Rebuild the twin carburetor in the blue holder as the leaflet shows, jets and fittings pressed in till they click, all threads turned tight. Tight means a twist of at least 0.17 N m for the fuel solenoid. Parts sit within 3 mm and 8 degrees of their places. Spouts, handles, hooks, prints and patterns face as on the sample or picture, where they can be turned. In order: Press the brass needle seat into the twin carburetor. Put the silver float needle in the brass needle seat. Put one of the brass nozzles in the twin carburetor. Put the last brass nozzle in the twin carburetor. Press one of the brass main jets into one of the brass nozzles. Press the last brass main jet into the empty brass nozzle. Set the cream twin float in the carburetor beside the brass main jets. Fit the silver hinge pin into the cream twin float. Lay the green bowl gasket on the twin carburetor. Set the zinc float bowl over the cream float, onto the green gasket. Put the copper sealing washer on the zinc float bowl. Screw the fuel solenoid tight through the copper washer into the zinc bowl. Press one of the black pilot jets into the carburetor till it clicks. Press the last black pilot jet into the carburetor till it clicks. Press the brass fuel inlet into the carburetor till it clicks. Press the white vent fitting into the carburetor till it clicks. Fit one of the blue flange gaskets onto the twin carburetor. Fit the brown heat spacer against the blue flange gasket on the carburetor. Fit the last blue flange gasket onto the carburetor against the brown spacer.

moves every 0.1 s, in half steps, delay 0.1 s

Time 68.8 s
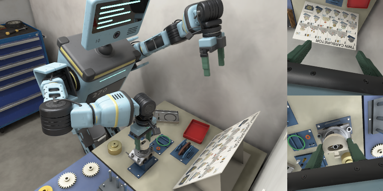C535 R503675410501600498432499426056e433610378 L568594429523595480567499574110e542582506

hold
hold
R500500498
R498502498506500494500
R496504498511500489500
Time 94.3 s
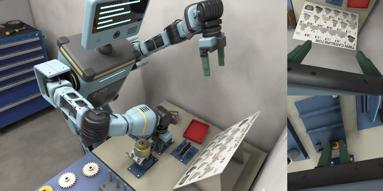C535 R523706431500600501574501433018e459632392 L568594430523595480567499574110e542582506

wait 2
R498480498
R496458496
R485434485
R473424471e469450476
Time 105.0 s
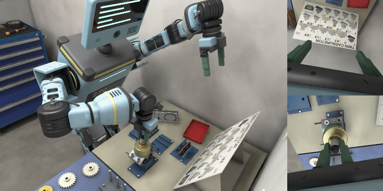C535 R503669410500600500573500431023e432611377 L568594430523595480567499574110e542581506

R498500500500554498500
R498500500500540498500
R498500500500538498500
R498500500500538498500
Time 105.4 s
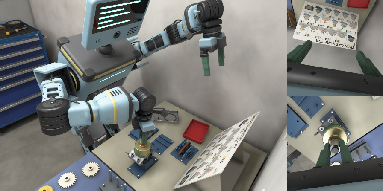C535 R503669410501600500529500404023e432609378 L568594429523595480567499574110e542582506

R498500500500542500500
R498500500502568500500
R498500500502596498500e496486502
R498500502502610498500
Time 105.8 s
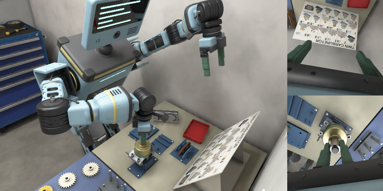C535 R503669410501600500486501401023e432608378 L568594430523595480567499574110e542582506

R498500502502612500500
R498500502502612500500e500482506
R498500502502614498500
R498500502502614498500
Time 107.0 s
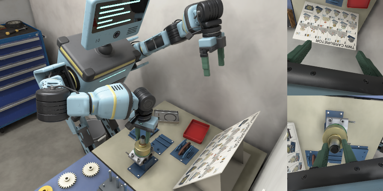C535 R502669410501600501409501542033e431600381 L568594429523595480567499574110e542582506

R500500500498412500500
R500500500498390500500
R500500500498386500500
R500500500498388500500e500512496
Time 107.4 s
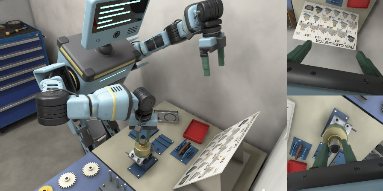C535 R502669410501600500402501478033e431604379 L568594430523595480567499574110e542582506

R500500500498388500500
R500500500498386502500
R500500500498388502500
R500500500500388500500e500514496
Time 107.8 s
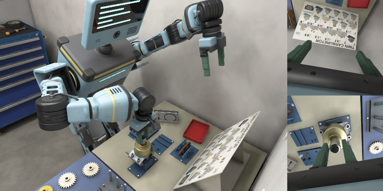C535 R502669410501600500442501419033e431606379 L568594430523595480567499574110e542582506

R500500500500388500500
R500500500498386500500
R500500500498386500500e500508498
R500500500498388500500
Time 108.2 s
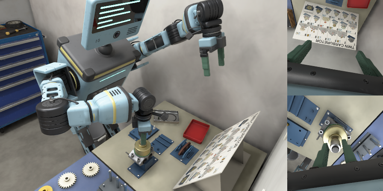C535 R502669410501600501522500402033e432610378 L568594430523595480567499574110e542582506

R500500500498388500500
R500500500498388500500
R500502500498386502500e502512498
R500500500498386502500
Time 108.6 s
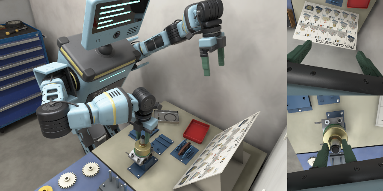C535 R502669410502600500587499450033e432612377 L568594430523595480567499574110e542582506

R500500500500388500500e498506498
R500500500500388500500
R500500500498386500500
R500500502498386500500
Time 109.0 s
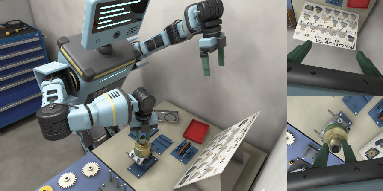C535 R502669410501600501591498541033e432615377 L568594430523595480567499574110e542582506

R500500502498388502500e502504500
R500500500498388502500
R500500500498388500500
R500502500498388500500
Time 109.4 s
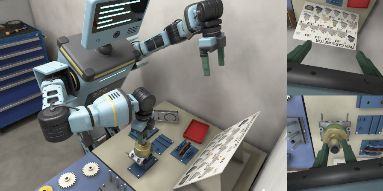C535 R502669410501600501530499595033e432617377 L568594430523595480567499574110e542582506

R500500500498394500500e502506500
R500500500500432500500
hold
R500500500500496500500
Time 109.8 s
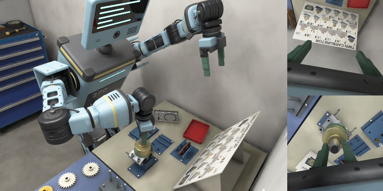C535 R502669410501600501470500595033e432618376 L568594430523595480567499574110e542582506

R500500500500500500467
hold
hold
hold
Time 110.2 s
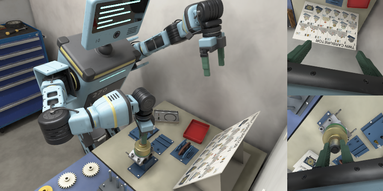C535 R502669410501600501470500595023e432618376 L568594429523595480567499574110e542582506

R500500502500508500500
R500500502500546500500
R500500502502588500500
R500500502502608500500e500486502
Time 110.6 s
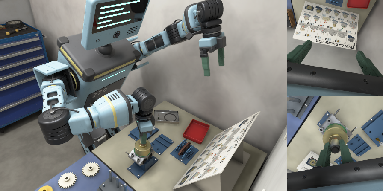C535 R502669410501600500493500600023e432618376 L568594429523595480567499574110e542582506

R500500502502614500500
R500500502502614500500
R500500502502612498500
R500500502504612498500e496492498
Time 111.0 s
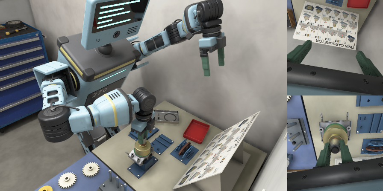C535 R502669410501600500569500572023e432615377 L568594429523595480567499574110e542582506

R500500502504614498500
R500500500502614498500
R500500500502612498500e494488500
R500500500502612498500
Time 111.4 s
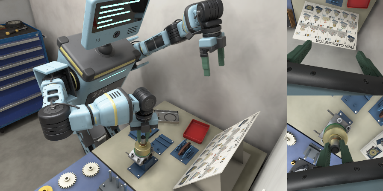C535 R502669410500600500600500508023e433614377 L568594429523595480567499574110e542581506

R500500500502614496500
R498500500502614496500e492486500
R498500500502612496500
R498500500502612498500
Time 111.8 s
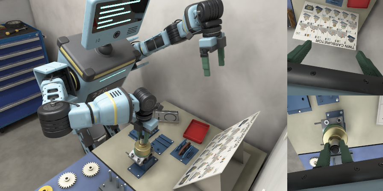C535 R502669410500600500572500431023e432611378 L568594429523595480567499574110e542582506

R498500500502614498500
R498500500502614498500e496486502
R498500500502614498500
R498500502502612500500
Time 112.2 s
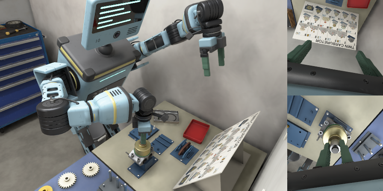C535 R503669410501600501487501401023e432608378 L568594430523595480567499574110e542582506

R498500502502608500500
R498500502502582500500e498484504
R498500502502554500500
R498500502502540498500
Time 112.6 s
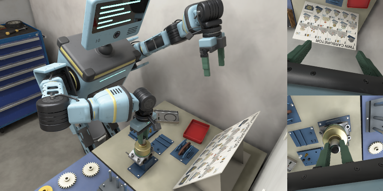C535 R502669410501600500430501429023e432606379 L568594429523595480567499574110e542582506

R498500502502538498500
R498500502502536500500
R498500502502540500500
R498500502502568498500
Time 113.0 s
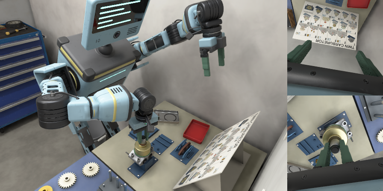C535 R502669410501600500412501452023e432604379 L568594429523595480567499574110e542582506

R498500502502596498500
R498500502504610498500e498482506
R500500502504604498500
R500500502502566498500
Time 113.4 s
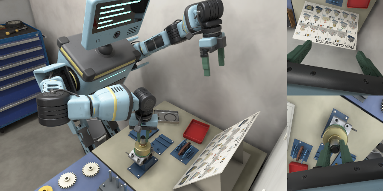C535 R502669410500600500403500523023e432601381 L568594429523595480567499574110e542582506

hold
hold
hold
R500500502502500498510
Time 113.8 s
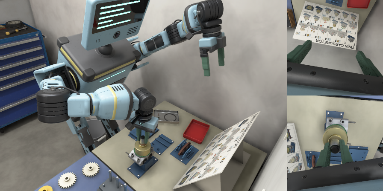C535 R502669410500600500409500542023e432600381 L568594429523595480567499574110e542582506

R500500502502500498509
R500500500500500498500
hold
R500500498500474500500
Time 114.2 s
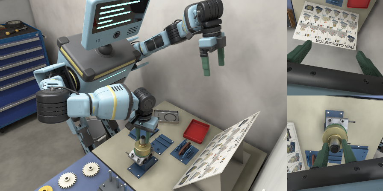C535 R502669410501600500409501542032e431601381 L568594430523595480567499574110e542582506

R500500500500430500500
R500500500498398500500
R500500500498388500500e502514496
R500500500498388500500
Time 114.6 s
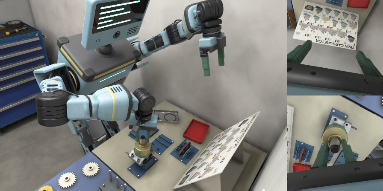C535 R502669410501600501401501489032e431604379 L568594429523595480567499574110e542582506

R500500500498388500500
R500500500498386500500
R500500500498386500500e502510498
R500500500498388500500
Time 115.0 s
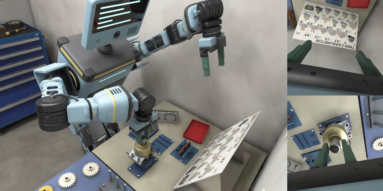C535 R502669410501600501434501425032e431607378 L568594430523595480567499574110e542582506

R500500500498388500500
R500500500498388502500
R500500500498386502500e502510498
R500502500498386500500
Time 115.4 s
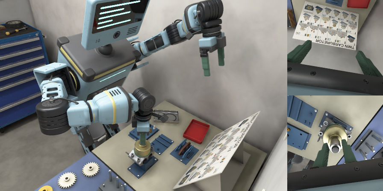C535 R502669410501600500521500402032e432610378 L568594430523595480567499574110e542582506

R500500500498388500500
R498502500500388502500e500510498
R500500500500386500500
R500498500498388500500
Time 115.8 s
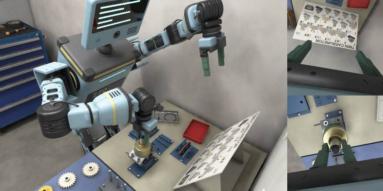C535 R502669410501600501587500451032e432613377 L568594430523595480567499574110e542582505

R500498500498388500500
R500502502498386502500e502510498
R500502500498388500500
R500500500498388500500e500504498
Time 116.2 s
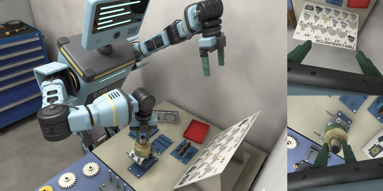C535 R502669410501600500598499521032e432615377 L568594430523595480567499574110e542582506

R500502500498386502500
R502498500498386502500
R500500500500388500500
R500500500500388500500e498506498
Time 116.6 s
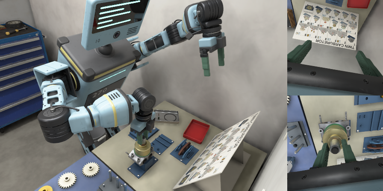C535 R502669410501600500549499587032e432616377 L568594430523595480567499574110e542582506

R500500500498386500500
R500500500498412500500
R500502500498456500500
R500500500
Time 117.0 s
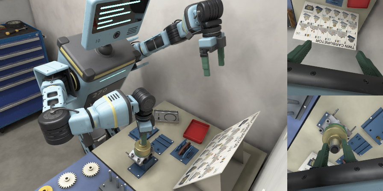C535 R502669410501600501472500596032e432618376 L568594430523595480567499574110e542582506

hold
R500500500500502500468
R500500500
hold
